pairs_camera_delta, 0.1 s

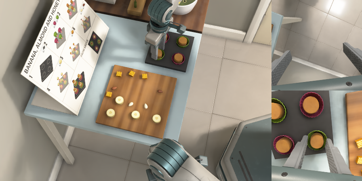R 89 -157 1493, 2 45 89, -53 76 -37, 43. L 75 264 1037, 2 45 89, 27 86 -44, 128. Base. Camera 1307, -2 -45 -89

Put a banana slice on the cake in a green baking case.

R: position x=+0 y=-7 z=-16 rotation rx=+0.0 ry=-0.1 rz=+0.0 | L: position x=+0 y=+0 z=+0 rotation rx=+0.0 ry=-0.1 rz=+0.0 | base forward=+0 left=+0 turn_left=+0.0
